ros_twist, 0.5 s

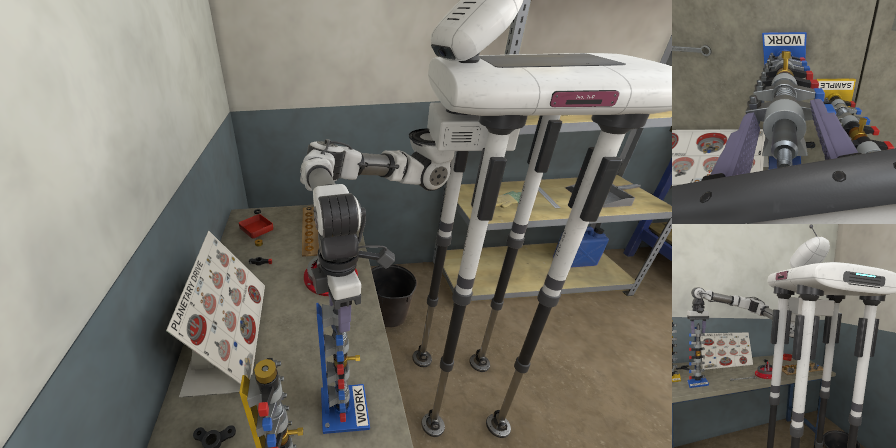R 478 534 329, 1 0 -100, -35 94 -1, 51. Base. Camera 434 1014 845, 8 -84 -54, -100 -7 -3

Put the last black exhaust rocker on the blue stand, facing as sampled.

twist: {linear: {x: -0.041, y: -0.017, z: 0.008}, angular: {x: 0.02, y: 0.01, z: 0.00}}
gripper: {position: 0.051}
cmd_vel: {linear: {x: 0.000, y: 0.000}, angular: {z: 0.000}}
